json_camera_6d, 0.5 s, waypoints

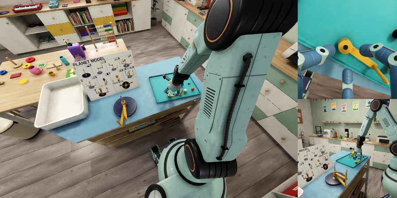R 170 -59 764, -1 33 95, 94 -31 12, 42, tips 0 -29 146, 25 15 147, -25 15 147. Base. Camera 705, 0 -52 -86
{"arm": {"position": [0.170, -0.059, 0.764], "rotation": [-0.330, -0.894, 0.302, 0.944, -0.308, 0.120], "gripper": 0.042, "thumb": [0.000, -0.029, 0.146], "index": [0.025, 0.015, 0.147], "middle": [-0.025, 0.015, 0.147]}, "base": [0.000, 0.000, 0.000]}

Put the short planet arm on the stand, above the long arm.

{"arm": {"position": [0.172, -0.034, 0.813], "rotation": [-0.338, -0.860, 0.382, 0.941, -0.306, 0.144], "gripper": 0.042, "thumb": [0.000, -0.029, 0.146], "index": [0.025, 0.014, 0.147], "middle": [-0.025, 0.015, 0.147]}, "base": [0.000, 0.000, 0.000]}
